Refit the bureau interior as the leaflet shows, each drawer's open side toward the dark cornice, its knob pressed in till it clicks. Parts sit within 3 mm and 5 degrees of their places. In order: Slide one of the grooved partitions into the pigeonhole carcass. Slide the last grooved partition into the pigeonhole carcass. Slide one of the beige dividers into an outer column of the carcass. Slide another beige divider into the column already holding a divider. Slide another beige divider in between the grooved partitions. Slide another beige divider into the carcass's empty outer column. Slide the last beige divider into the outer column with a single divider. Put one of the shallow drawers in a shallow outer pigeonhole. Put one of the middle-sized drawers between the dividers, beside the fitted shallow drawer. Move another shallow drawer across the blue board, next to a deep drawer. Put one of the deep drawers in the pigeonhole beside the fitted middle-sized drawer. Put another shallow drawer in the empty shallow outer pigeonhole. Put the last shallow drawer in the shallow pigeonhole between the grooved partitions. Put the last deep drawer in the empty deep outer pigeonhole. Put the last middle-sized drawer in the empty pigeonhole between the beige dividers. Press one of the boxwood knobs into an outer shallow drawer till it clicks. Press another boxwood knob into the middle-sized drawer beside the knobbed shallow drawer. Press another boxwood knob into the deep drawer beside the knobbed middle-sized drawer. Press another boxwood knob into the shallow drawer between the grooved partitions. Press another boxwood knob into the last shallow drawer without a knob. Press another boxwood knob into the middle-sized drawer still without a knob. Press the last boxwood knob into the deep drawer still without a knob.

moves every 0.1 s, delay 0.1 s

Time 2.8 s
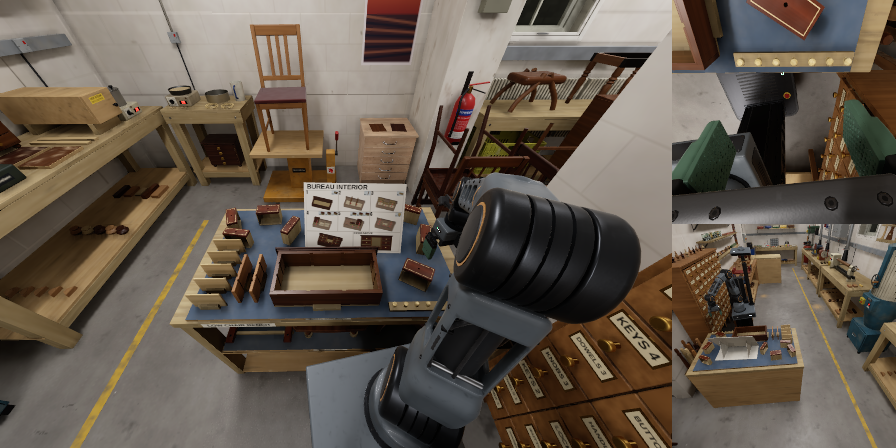C544 R578624356500600501598499519094e543538287 E489545

hold
B500500502
B499500508
B497500517
B495500527
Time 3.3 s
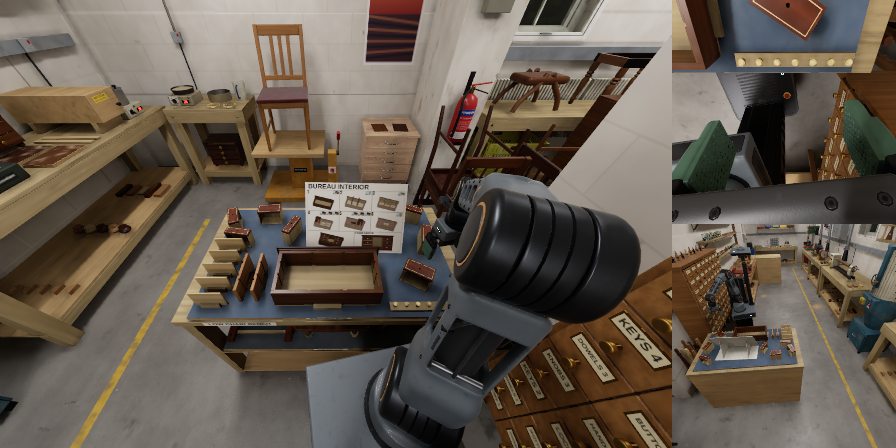C544 R578624356500600501598499519094e543538287 E489545

B494500535
R499500500 B493500542
B491500549
B490500556
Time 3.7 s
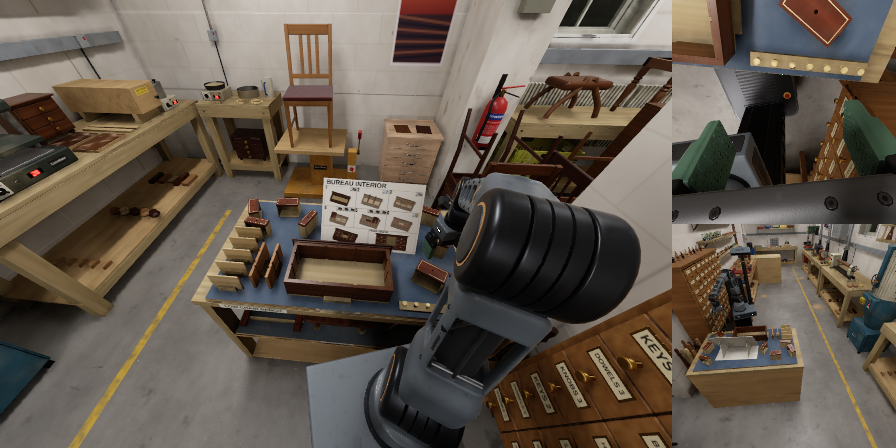C544 R577624356500600501598500519094e544538287 E489545

B489499562
B489499567
B488499571
B487499575
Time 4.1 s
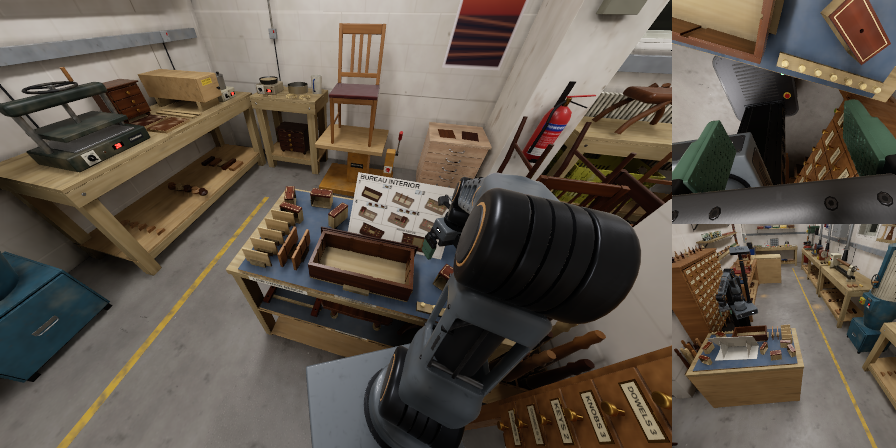C544 R577624356500600501598499519094e543538286 E489545

R500500500 B486499578
B486499581
B485499582
B485499583
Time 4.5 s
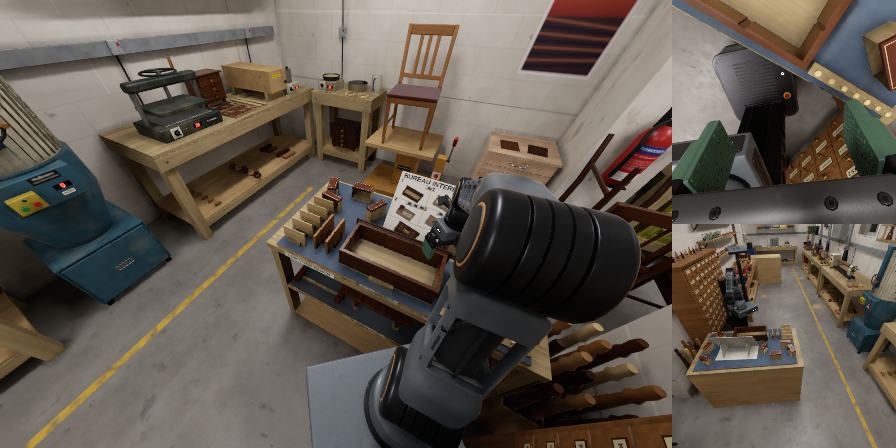C544 R577624356500600501598499519094e544538287 E489545

B485499583
B486499582
B486499580
B487499576
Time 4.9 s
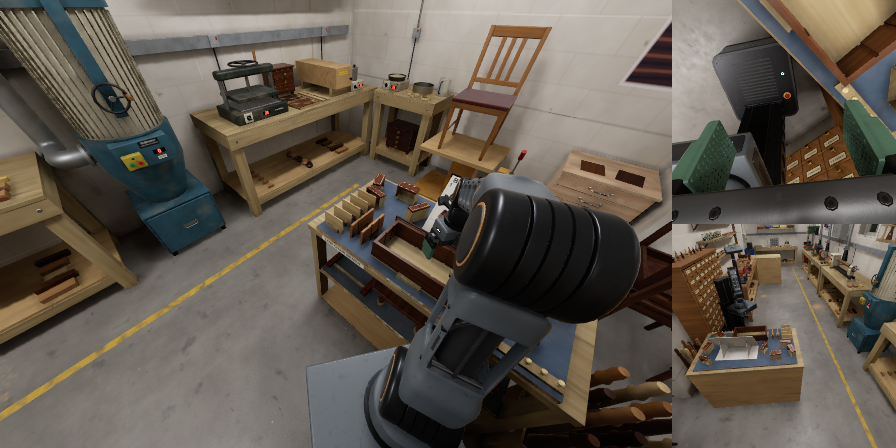C544 R577624356500600501598499519094e544538287 E489545

B488499572
B488499567
B489499562
B490499555
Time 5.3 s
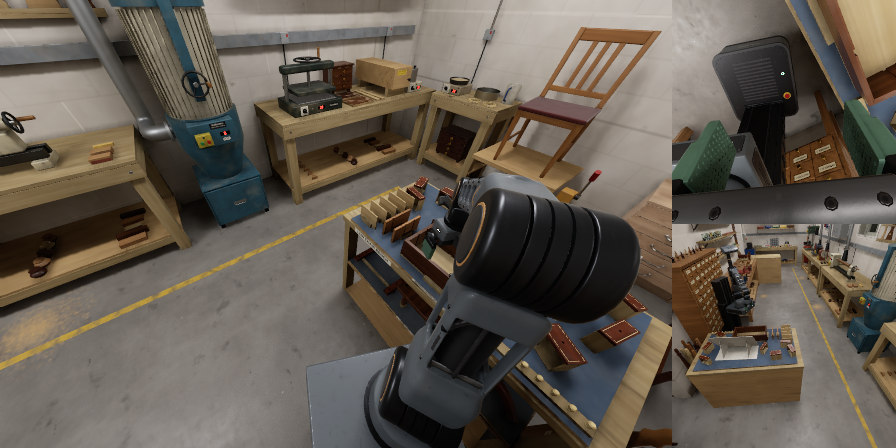C544 R577624356500600501598499519094e543538287 E489545

B491499549
B493499541
B494499534
B495499526
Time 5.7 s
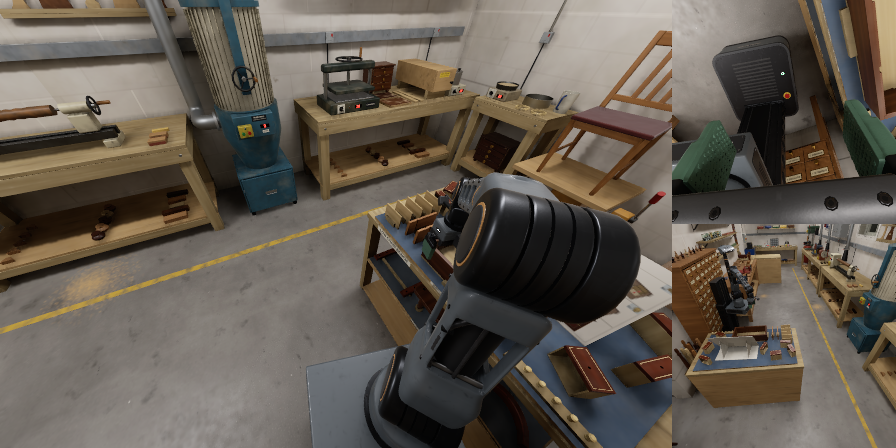C544 R577624356500600501598499519094e543538287 E489545

R501500500 B497499518
B499500509
B501500505
B505500511
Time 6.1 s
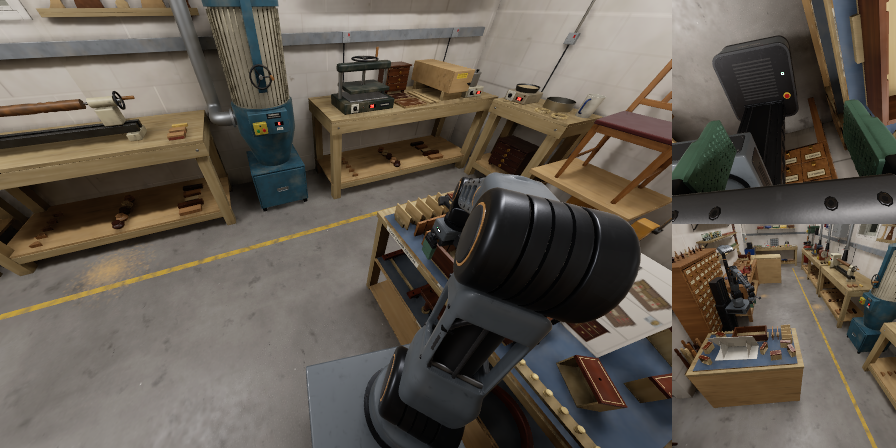C544 R578624356500600501598499519094e543538287 E489545

B511500523
B517500537
R499500501 B522501548
B527501559
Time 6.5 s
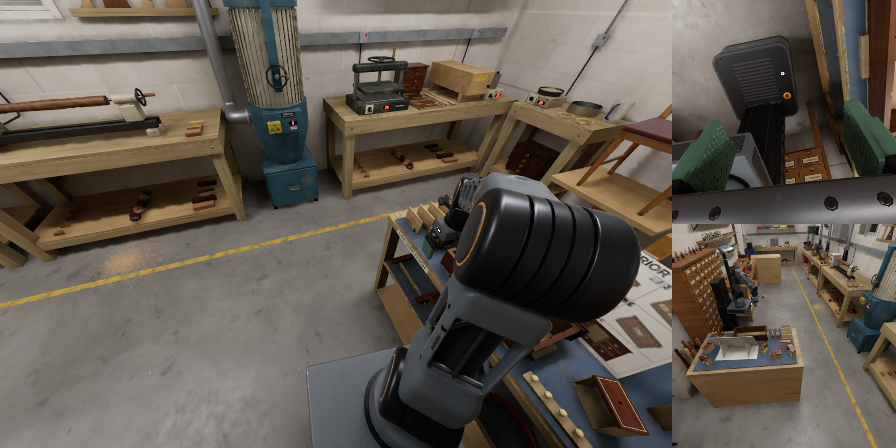C544 R578624356500600501598500519094e544538285 E489545

B531502566
B534502572
R499500500 B536502577
B537503579
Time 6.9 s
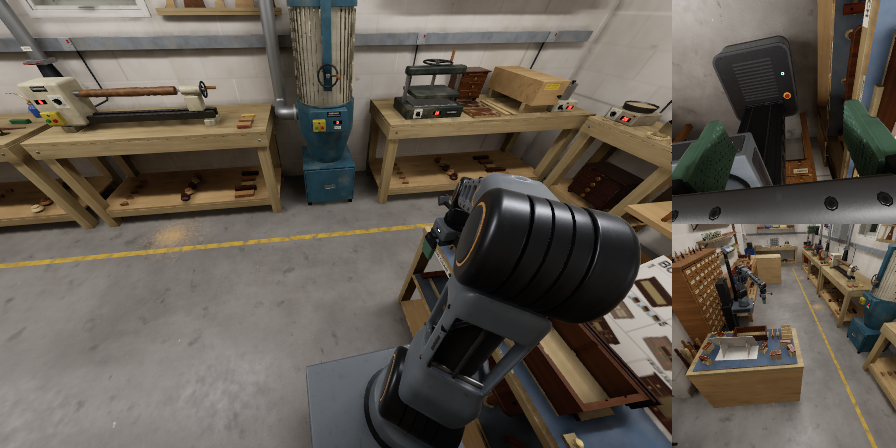C544 R577624356500600501598500519094e544538285 E489545

B537503581
B537503578
B535503573
B532502568
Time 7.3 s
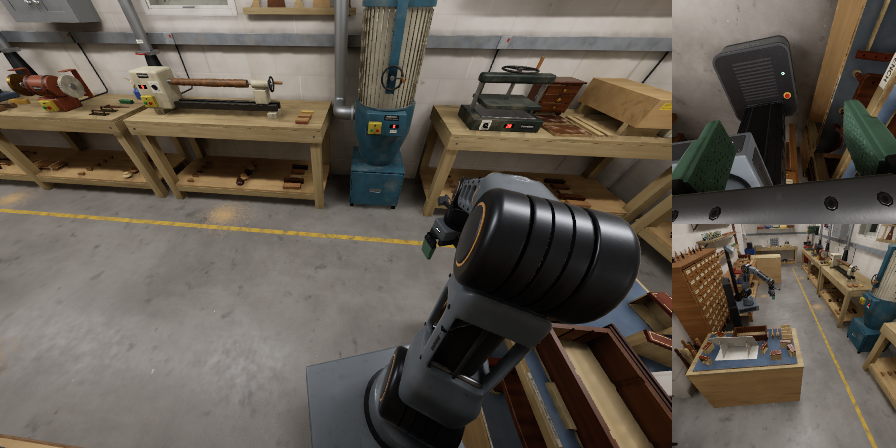C544 R577624356500600500598499519094e543538286 E489545

B529502559
B524502550
B519501540
R501499499 B514501527
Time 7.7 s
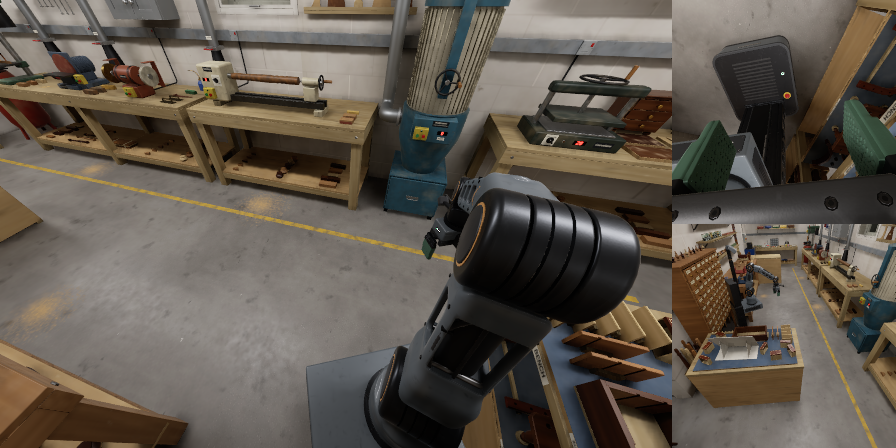C544 R577624356501600500598499519094e543538286 E489545

B508501515
R501500500 B503501504
B502501496
B503501490
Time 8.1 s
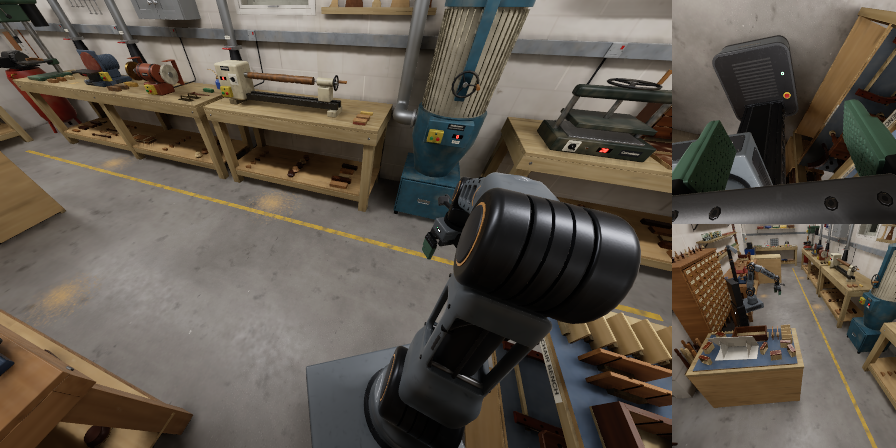C544 R578624356501600501598499519094e543538287 E489545

B505501484
B507501478
R501500499 B509500473
B510500468
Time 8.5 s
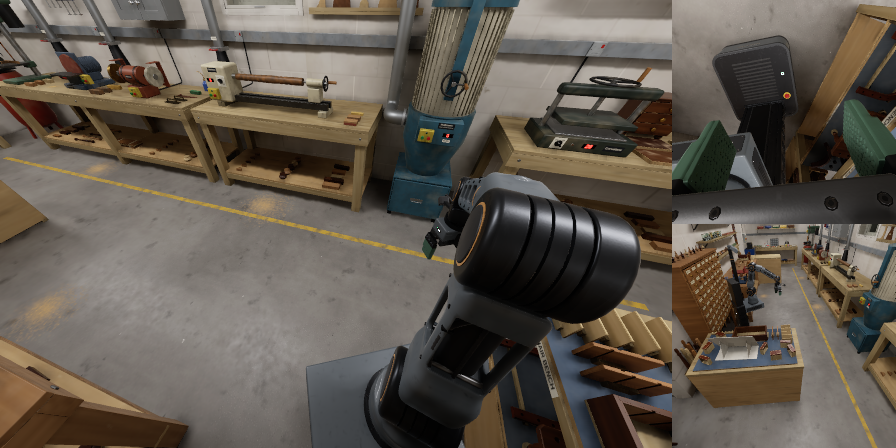C544 R578624356500600501598499519094e543538286 E489545

B512500463
B514500458
B516500453
B517500448
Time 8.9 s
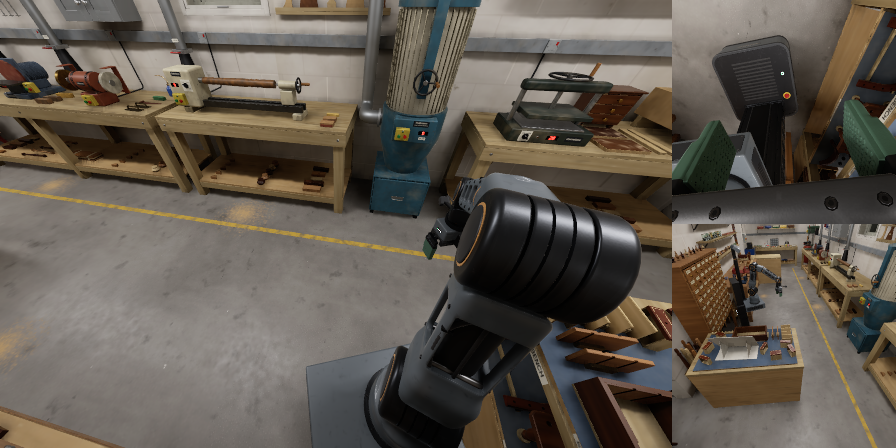C544 R578624356500600501598499519094e543538286 E489545

B519500443
B521499438
B522499433
R501500500 B523499429
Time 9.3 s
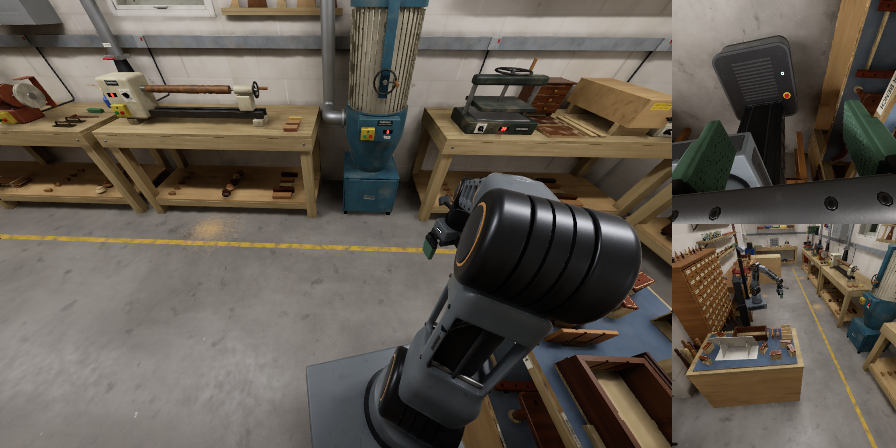C544 R578624356500600501598499519094e543538285 E489545

B524499426
B526498422
B527498419
B527498417
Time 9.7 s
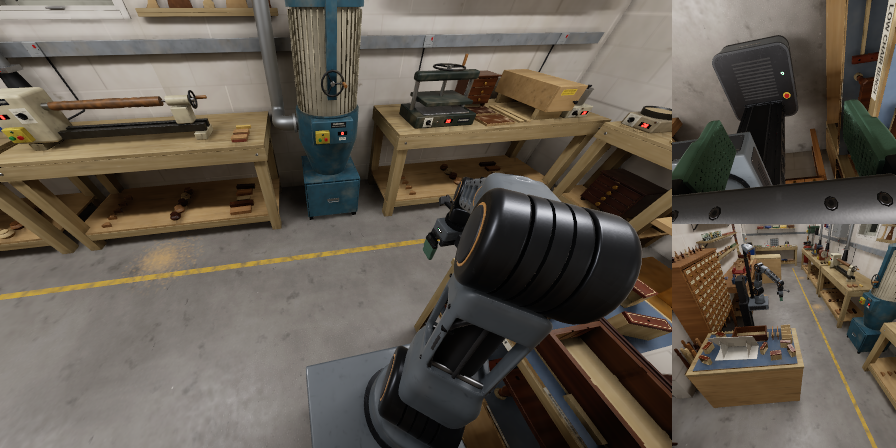C544 R578624356500600501598499519094e543538285 E489545

B528498416
B529497413
B529497411
B529497412
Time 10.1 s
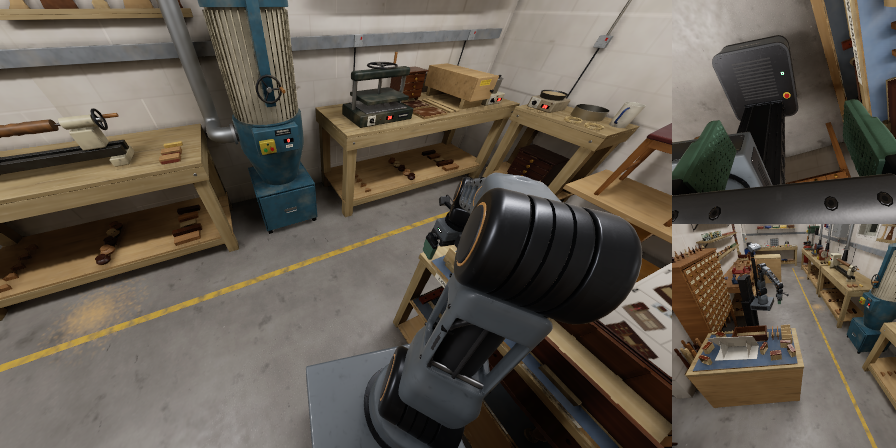C544 R578624356500600501598499519094e543538285 E489545

B530497413
B531497412
B530497412
R501500500 B530497413
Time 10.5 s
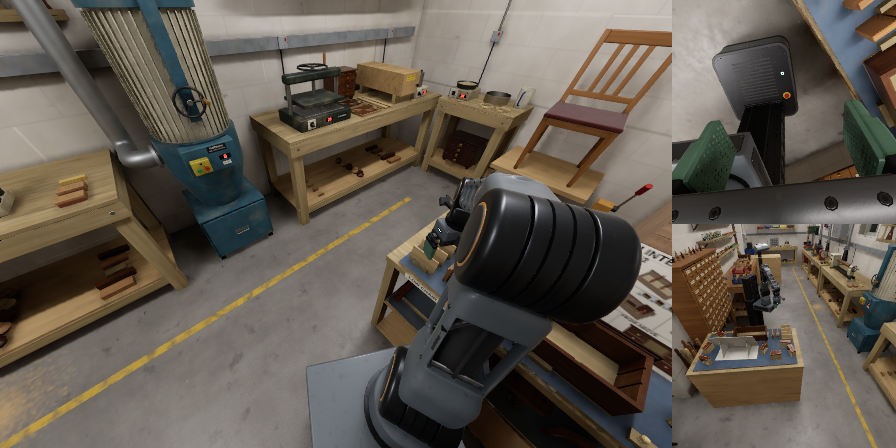C544 R578624356500600501598499519094e543538285 E489545

B530497414
B529497416
B529497417
B528497420
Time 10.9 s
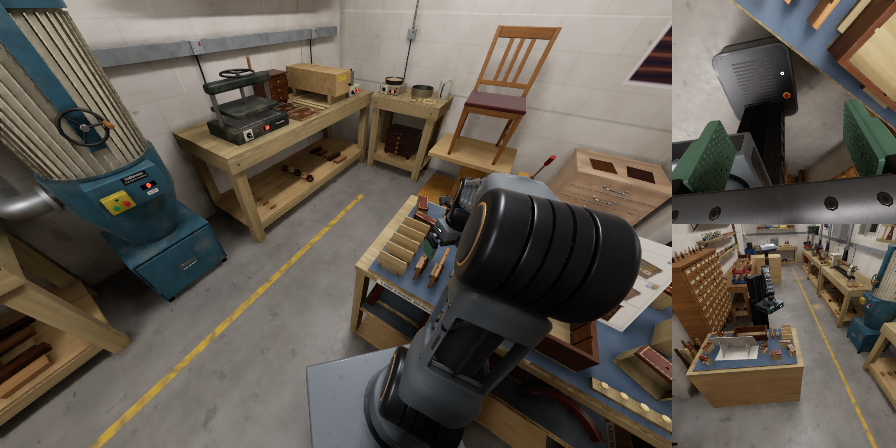C544 R578624356500600501598499519094e543538285 E489545

B528497423
B527497425
R500500500 B526497428
B524497431
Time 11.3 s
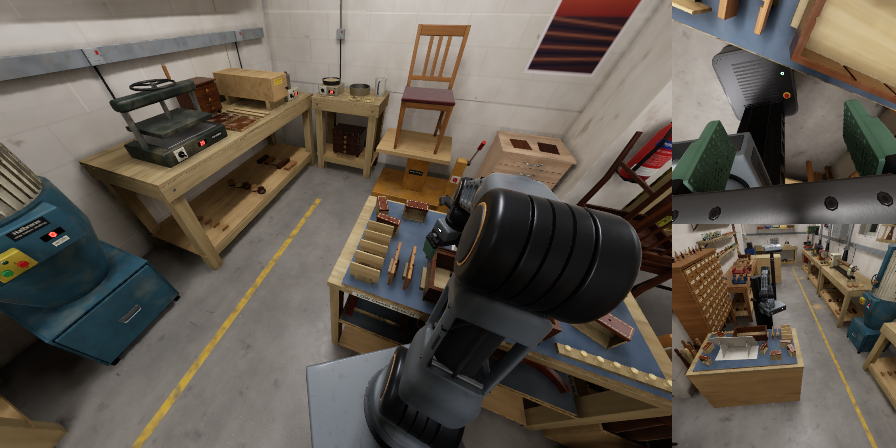C544 R578624356500600501598499519094e543538285 E489545

B523497434
B523498437
B521498442
B519498445
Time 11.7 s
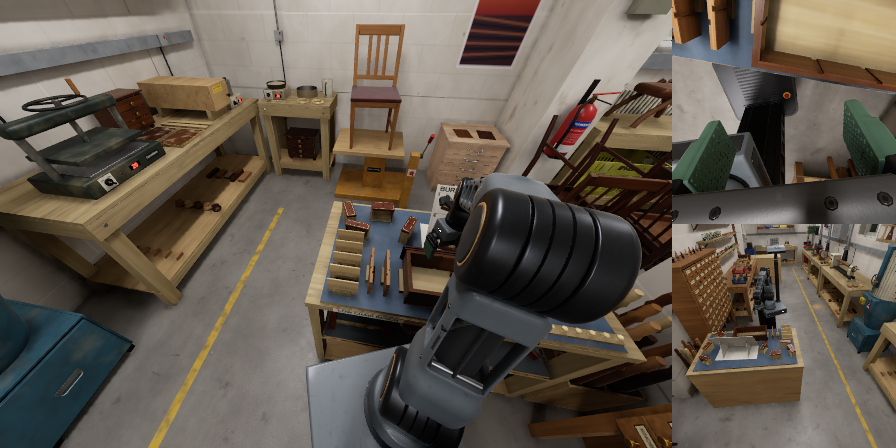C544 R578624356500600501598500519094e543538285 E489545

B518498447
R500500500 B517498452
B515498457
R499500500 B513498461
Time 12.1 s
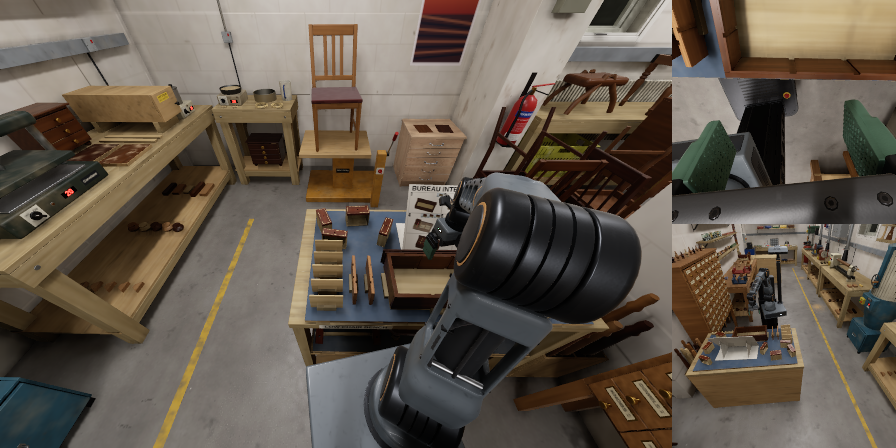C544 R578624356500600501598500519094e543538286 E489545

B512498466
B510498471
B508498477
B506498482
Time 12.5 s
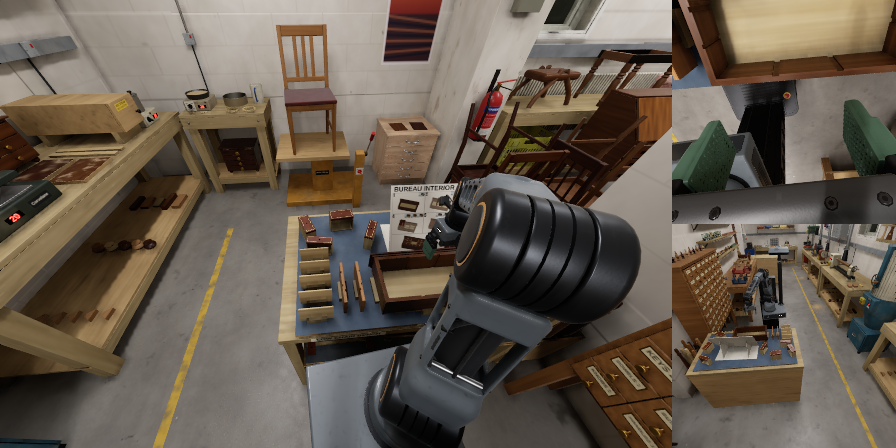C544 R578624356500600501598499519094e543538286 E489544

B504498486
B502499491
hold
hold
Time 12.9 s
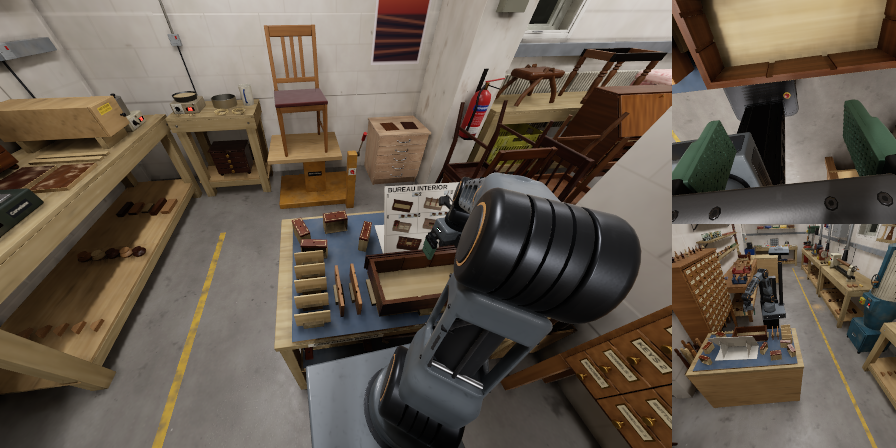C544 R578624356500600501598499519094e543538287 E489545

hold
R489497499500500500460 B500500500
R477495498499501500460
R465504497498501500460
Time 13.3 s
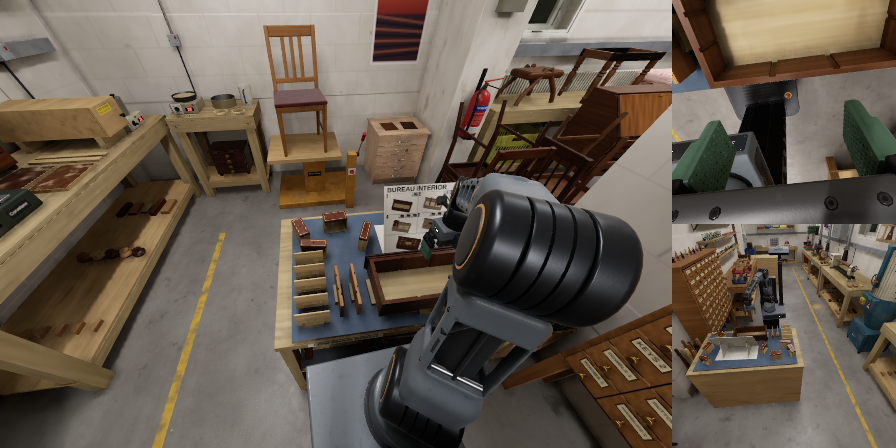C544 R575623356500600501598499519094e542538286 E489545

R459517496498501500500
R457524496498501500500
R456526495
R456527495498501500500
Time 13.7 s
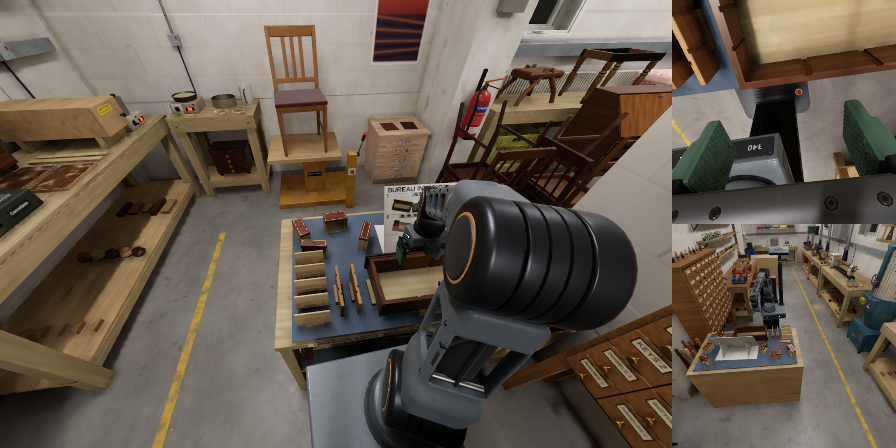C544 R557631354501600497598499517091e539537284 E489545

R457527496498501500460
R457527496499501500460
R457527496499501500464
R457526496498501500500
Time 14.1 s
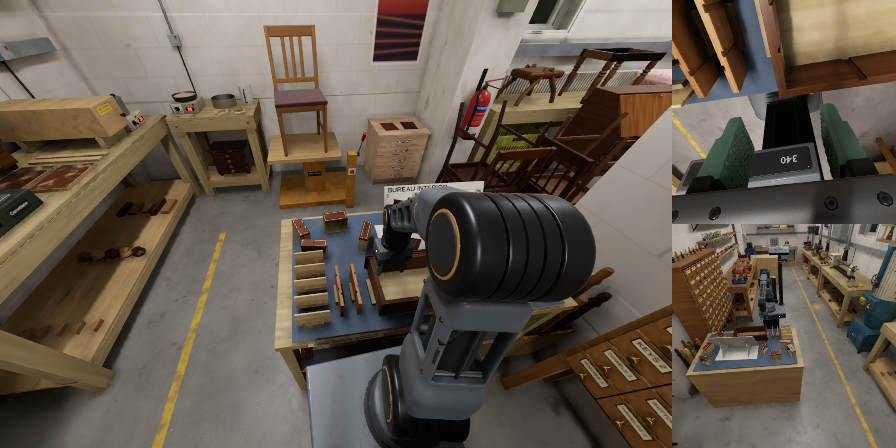C544 R538642352502600495599499516055e536538288 E489545

R456527497498501501500
R457527497498501501500
R459527496499501500500
R461528497499501500500
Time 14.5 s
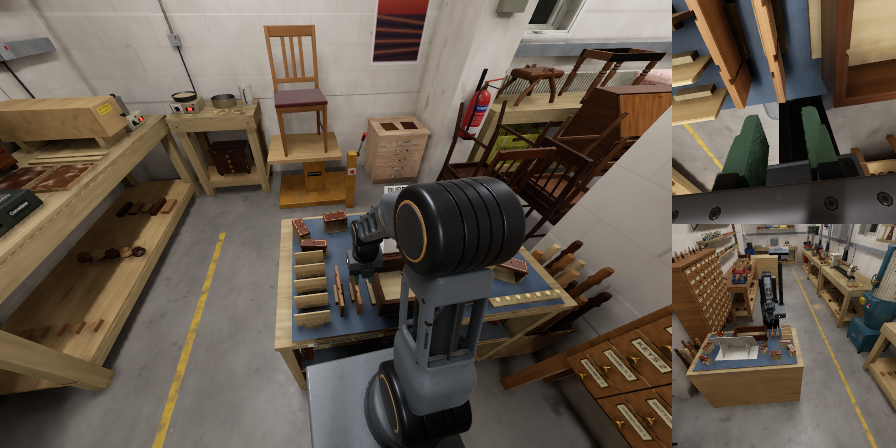C544 R519654351502600492599499515032e531541297 E489545

R466529498
R476528499499501501500
R486523499
R493514500
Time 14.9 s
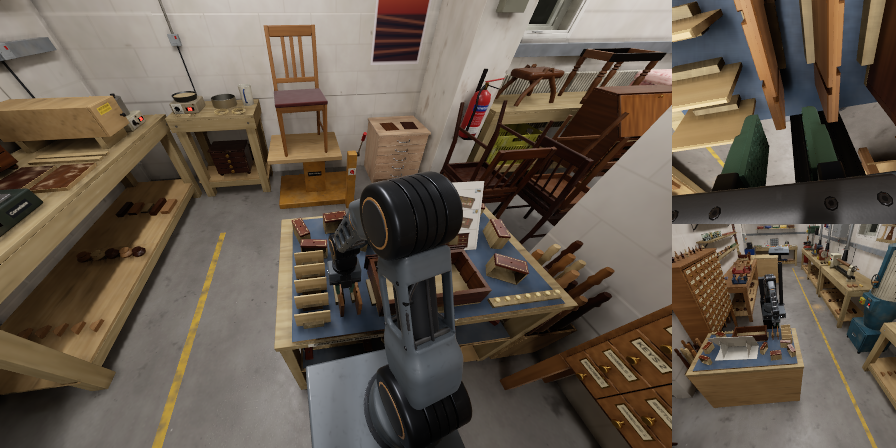C544 R506666349502600491599499514032e523546307 E489545

hold
hold
hold
R498504512
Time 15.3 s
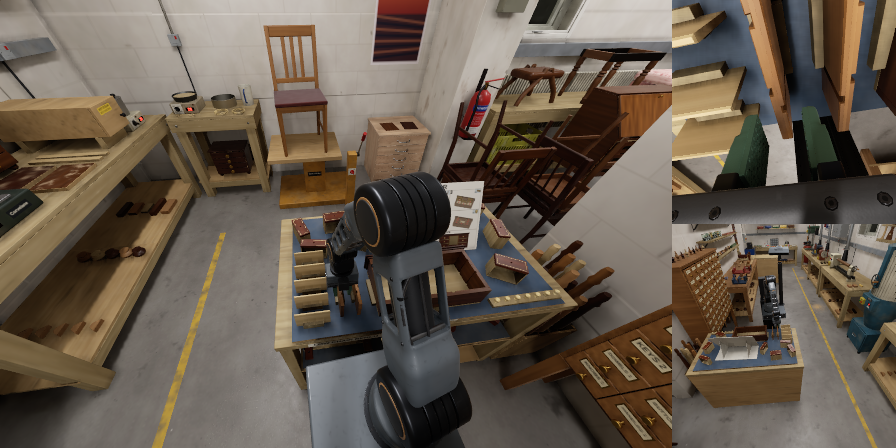C544 R505668350502600491599500513032e521548310 E489545

R495510523
R495519523499499500500
R497524515
R498521507
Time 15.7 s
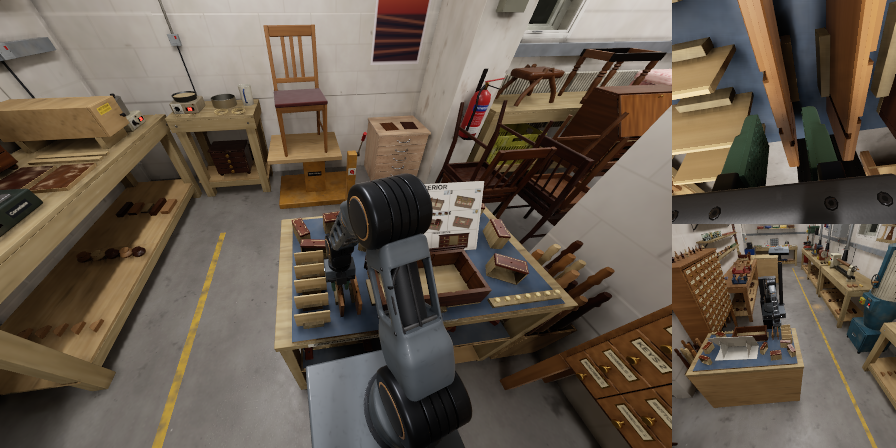C544 R503674357502599490599500514032e519552317 E489545

R499516503
R500508500
hold
hold
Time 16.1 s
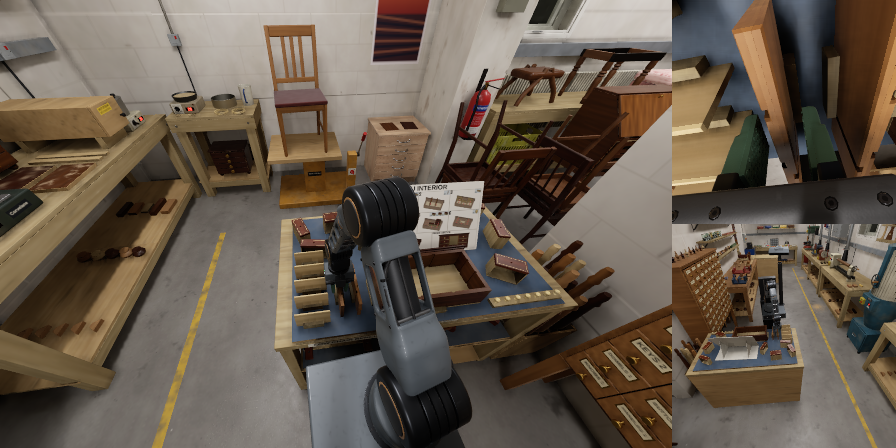C544 R503680358502599490599500514032e518557322 E489545

R500500500
R500500500500500500468
hold
hold
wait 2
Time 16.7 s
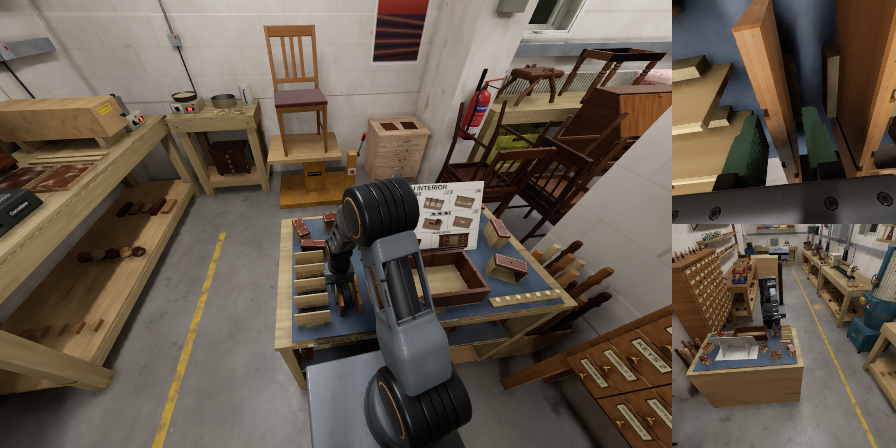C544 R503680358502599490599500514029e518557322 E489545

hold
hold
hold
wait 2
R500487500
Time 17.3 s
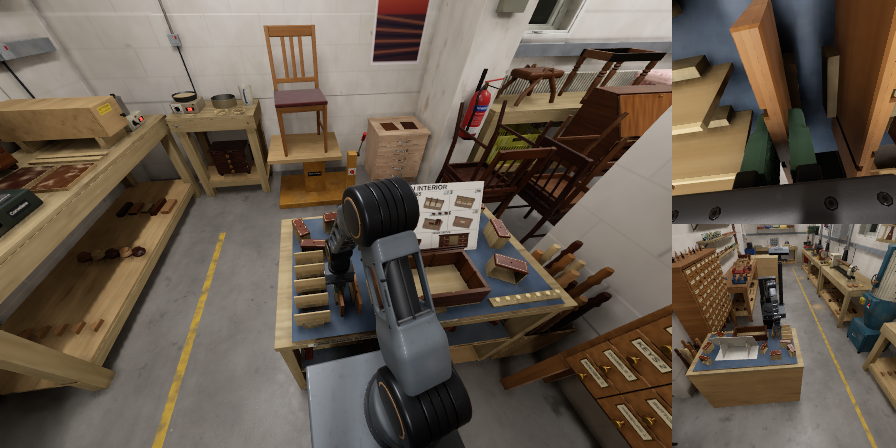C544 R503680358502599490599500514012e518557322 E489545

R501472500
R505460500
R511455501
R521457503
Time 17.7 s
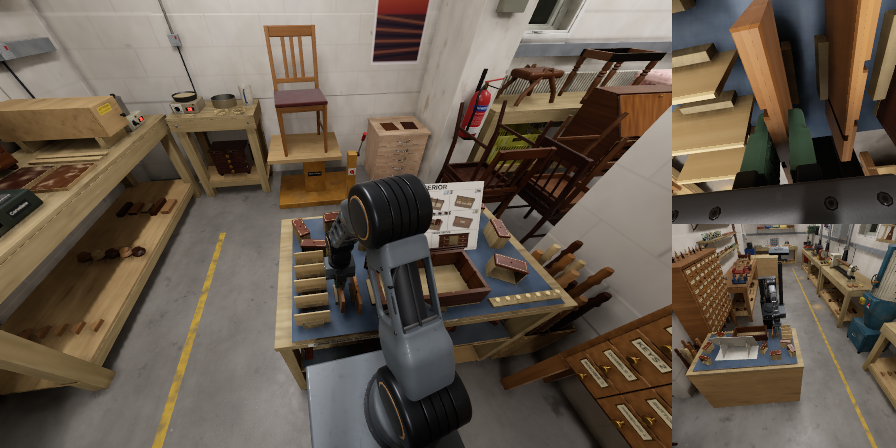C544 R505667359502600490599500514012e522549312 E489545

R531463504500500500500
R539472504
R544480505
R548486506
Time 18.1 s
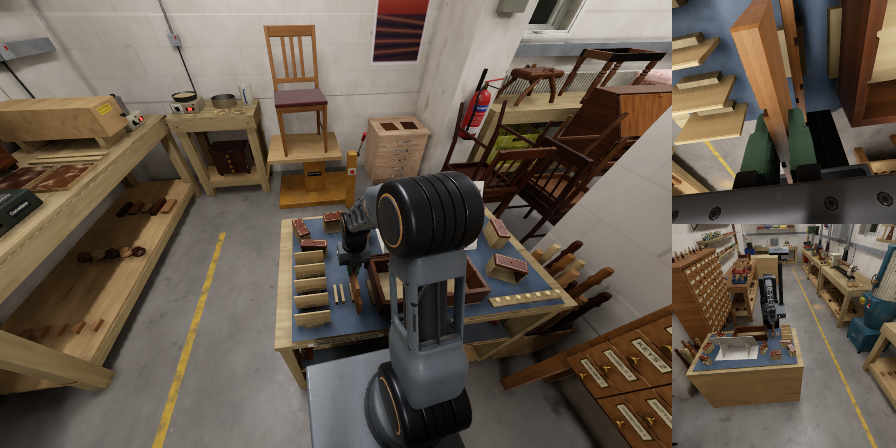C544 R516653360501600491599500514012e529544305 E489545

R549491506
R550495506
R550497506
R550498506
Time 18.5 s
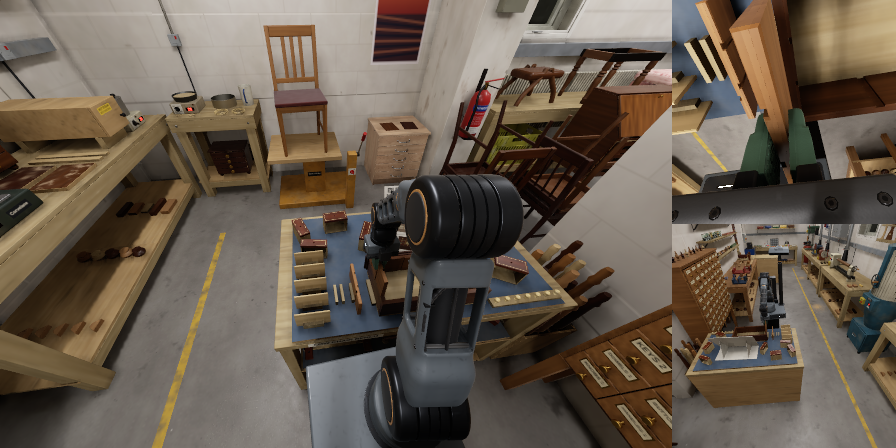C544 R537649362501600490599500514012e536543303 E489545

R549500506
R546503506
R541506506
R531512504
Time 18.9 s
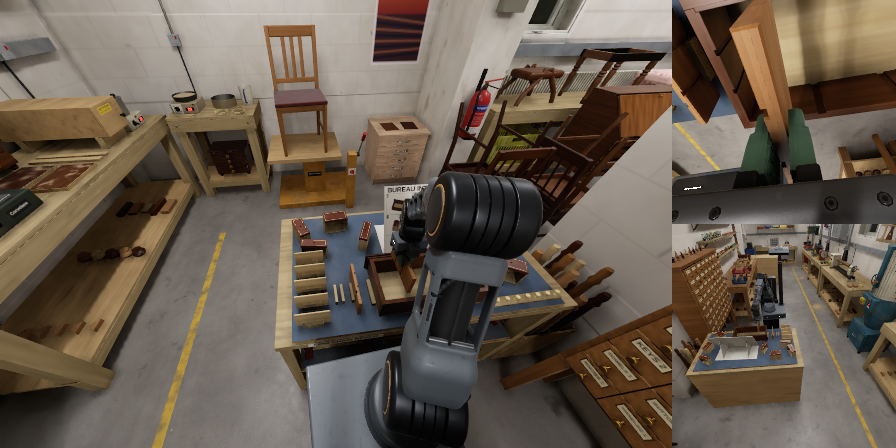C544 R558649365501600490599500514012e543544306 E489545

R520515502
R510510502
R503503501
hold
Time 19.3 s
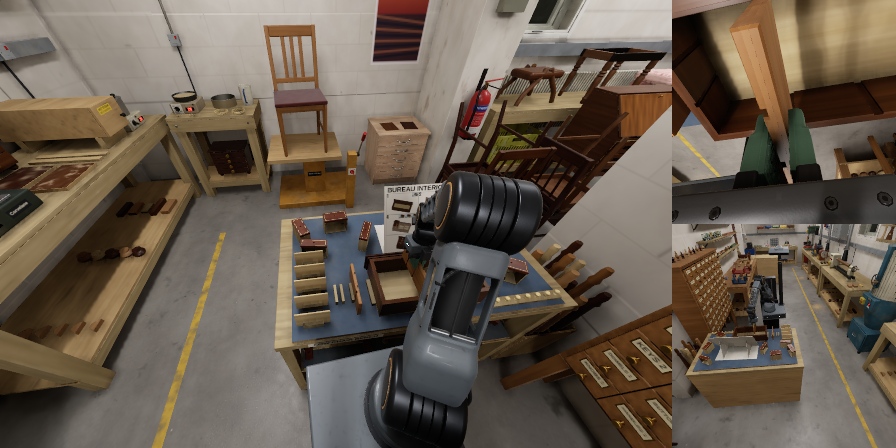C544 R568654366502599490599500514012e548547310 E489545

hold
R499505500
R499510499
R500512499
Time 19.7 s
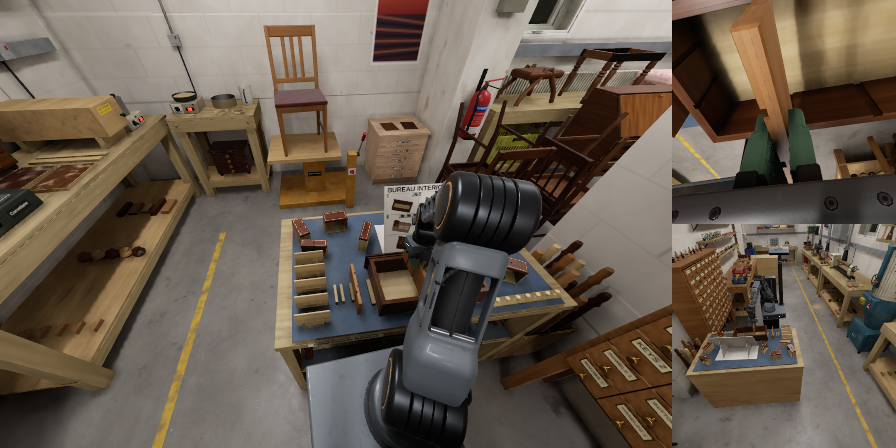C544 R568655366502600490599499514012e548547311 E489545

R500510500
R500507500
hold
hold
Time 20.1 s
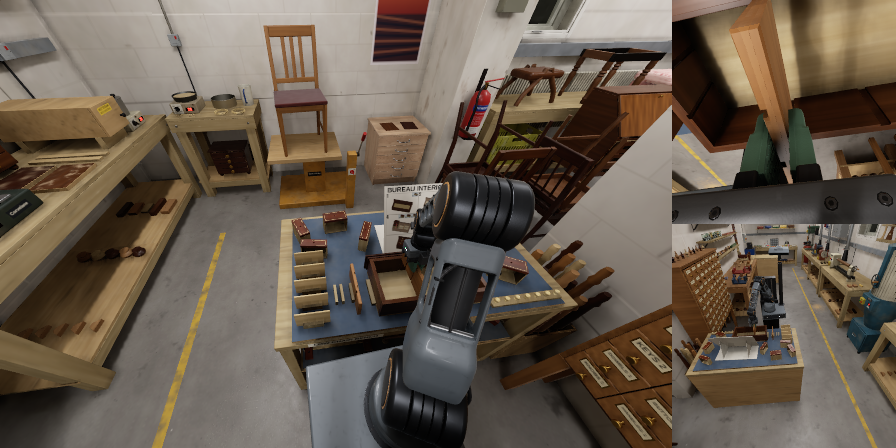C544 R568659366502600490599499514012e549549313 E489545

hold
R500512500
R500526500
R500534500
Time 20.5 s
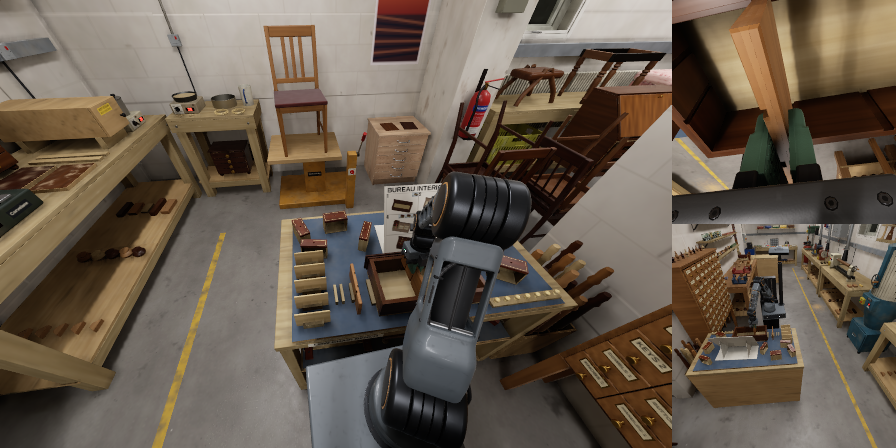C544 R568663366502600490599499514012e549550314 E489545

R499534500
R499528500
R500520500
R500509500
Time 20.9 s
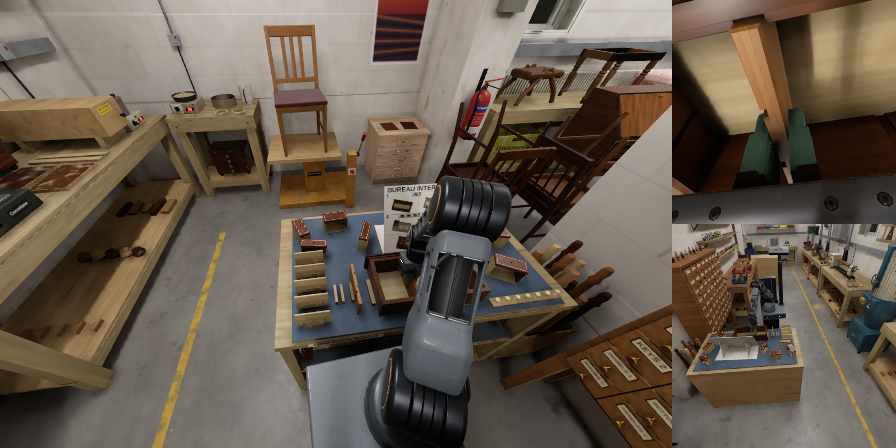C544 R568676366502599490599499514012e552557322 E489545

R499503500500500500514
R499500500500500500509
hold
hold
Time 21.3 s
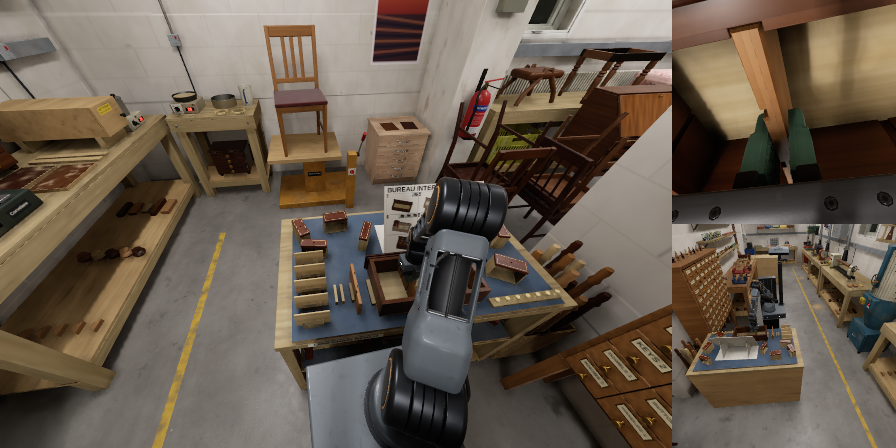C544 R568678366502599490599499514013e552558324 E489545

hold
hold
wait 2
R500487500
R498475499500500500511
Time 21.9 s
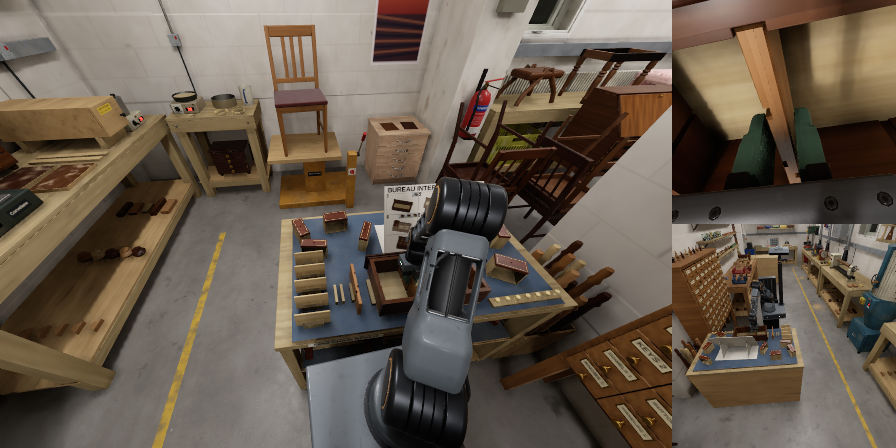C544 R568678366502599490599500514021e552558324 E489545

R487470495
R474473492
R463481489
R457490487
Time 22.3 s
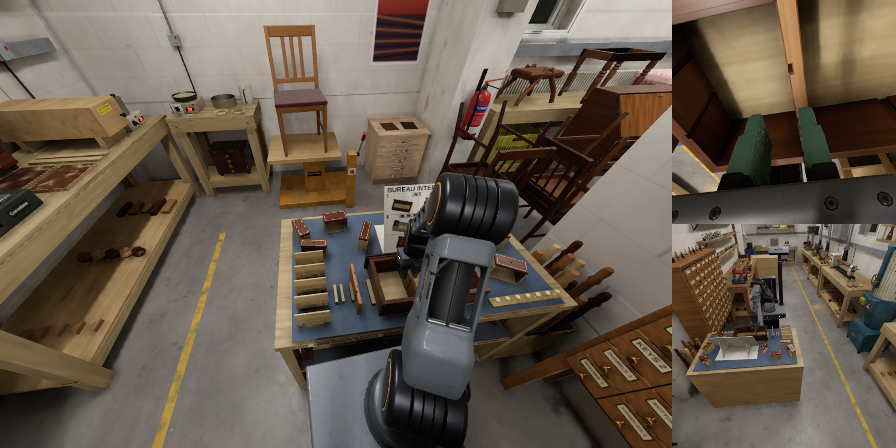C544 R560665363502600490599499514032e545549314 E489545

R455496486
R455498486
R455498486
R455499486
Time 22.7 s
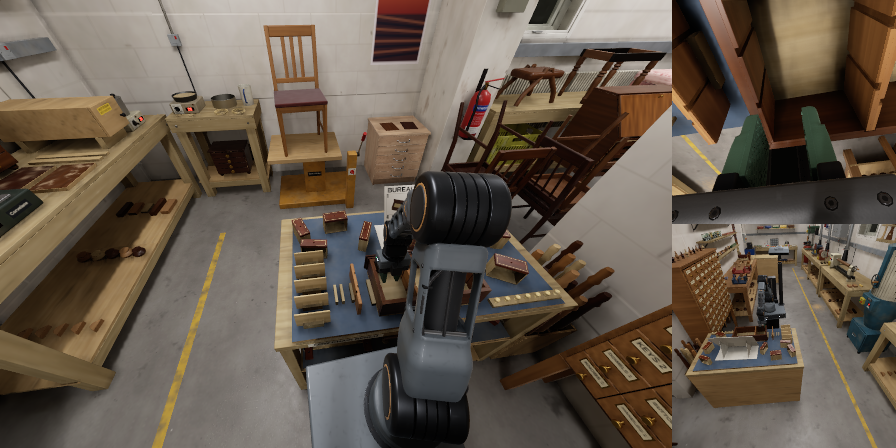C544 R543663358502599490599499514032e538546311 E489545

R457503486500501501500
R460507488
R471512492
R482515495
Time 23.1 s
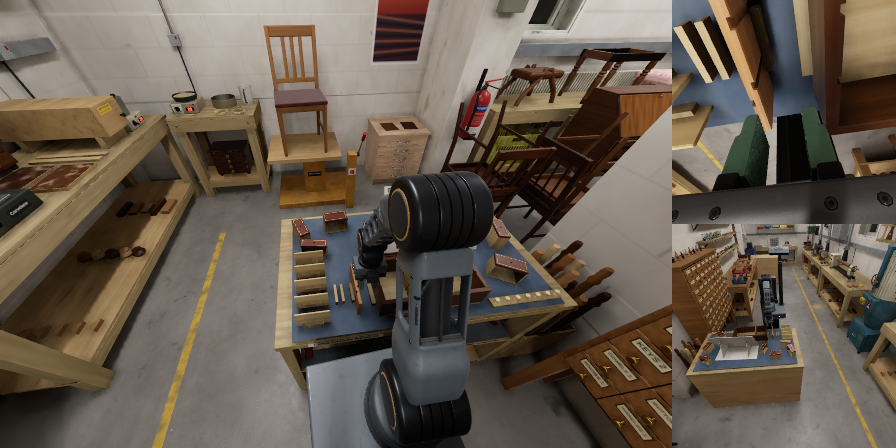C544 R524664352502600491599499513032e531545308 E489545

R492511497
hold
R500500500
hold
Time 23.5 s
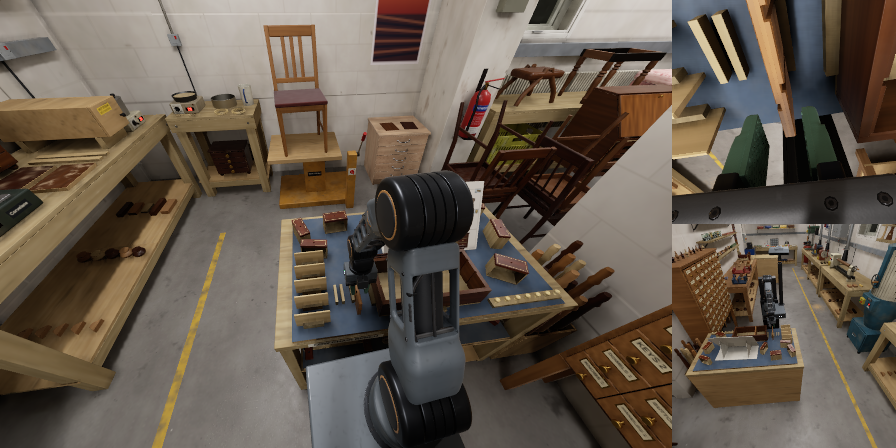C544 R519668351501600490599500513032e528547311 E489545

hold
hold
R498505513
R497511524
R497519524500499500500
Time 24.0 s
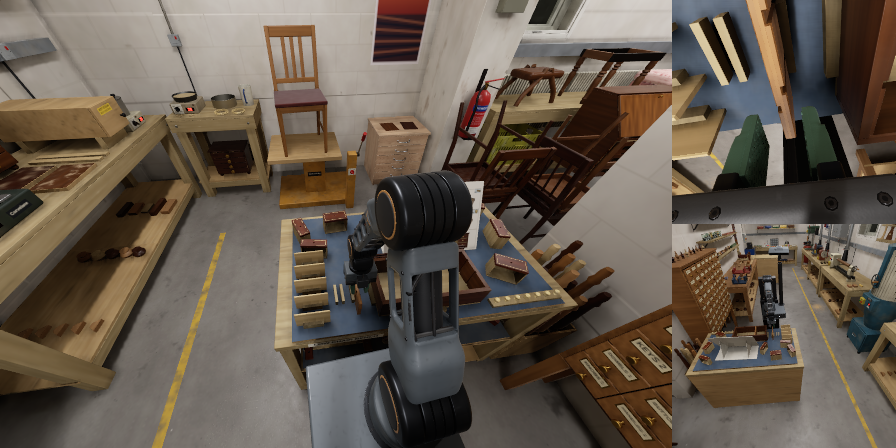C544 R519669353501600490599500513032e528548313 E489545

R498523516
R499521508
R500516503
R500509500
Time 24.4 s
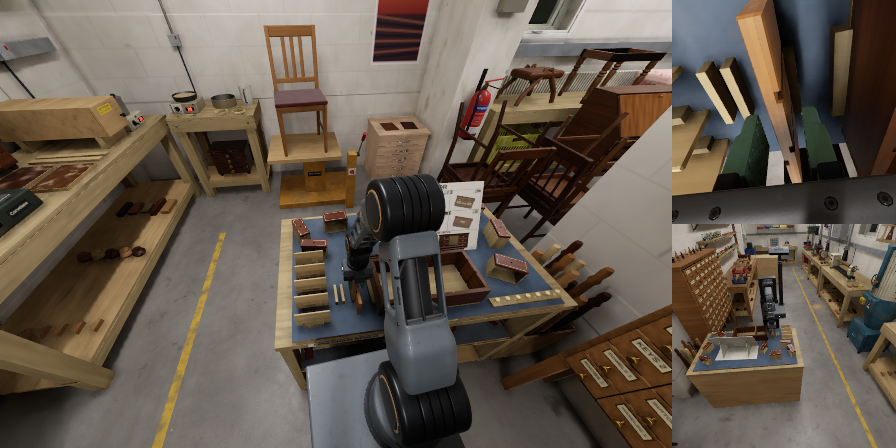C544 R518678360501599490599500514032e526555322 E489545

hold
hold
R500499500501500500468
hold
